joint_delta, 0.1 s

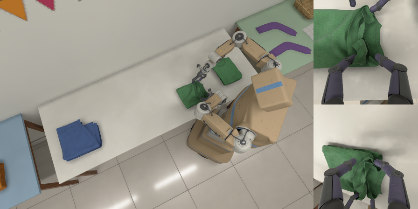R joints 92 31 -116 97 -45 -6 -80, 441 -164 46, 20 29 -94, -54 -76 -35, 43, tips 0 -31 146, 0 29 146. L joints 82 -14 -112 102 -64 -45 -103, 314 -73 46, 44 -33 -84, -58 -82 2, 43, tips 0 31 146, 0 -28 147. Torso joints 497. Base. Camera 364 613 1512, 18 -28 -94, -88 -48 -2

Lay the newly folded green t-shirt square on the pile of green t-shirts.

R507487499495481504512503t500500500i500503500 L499506500505511498495504t500501500i500497500 B500500500
